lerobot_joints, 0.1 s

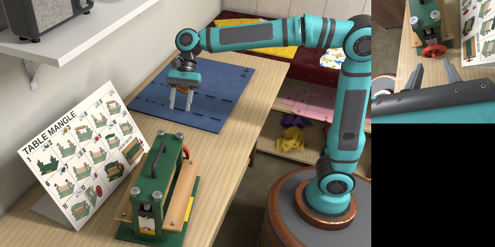R joints -8 2 100 41 80 84, 649 234 210, -7 64 -76, 99 11 0, 46. Base. Camera 299 1205 934, 25 -75 -61, -94 -33 1
{"j1.pos": -8.5, "j2.pos": 1.7, "j3.pos": 100.3, "j4.pos": 41.2, "j5.pos": 79.5, "j6.pos": 83.5, "grip.pos": 42, "forward.pos": 0.0, "left.pos": 0.0, "turn_left.pos": 0.0}

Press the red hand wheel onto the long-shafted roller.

{"done": true}
